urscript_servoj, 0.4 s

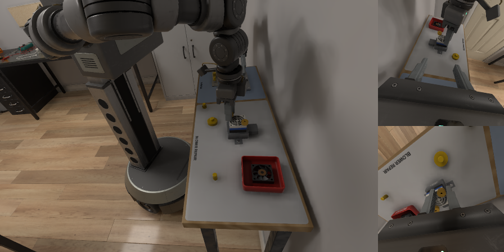R joints 104 17 -112 94 -71 12 162, 546 -146 64, 0 0 -100, -7 100 0, 26. L joints 58 34 -58 119 -53 -18 -98, 508 15 116, 30 -79 -53, -94 -35 0, 64. Torso joints 693. Base. Camera 693 -611 461, -41 63 -66, 89 43 -15
servoj([1.8117, 0.2968, -1.9586, 1.6344, -1.2446, 0.2102, 2.8296]) # right
rq_move(194) # right
servoj([1.0194, 0.5921, -1.0086, 2.0797, -0.9285, -0.3181, -1.7104]) # left
rq_move(107) # left
set_torso([0.693])
set_base([0.000, 0.000, 0.0000])

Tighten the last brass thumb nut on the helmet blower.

servoj([1.8723, 0.2730, -2.0682, 1.6532, -1.1389, 0.2541, 1.9903]) # right
servoj([1.0186, 0.5921, -1.0088, 2.0787, -0.9278, -0.3178, -1.7118]) # left
set_base([0.000, 0.000, 0.0002])
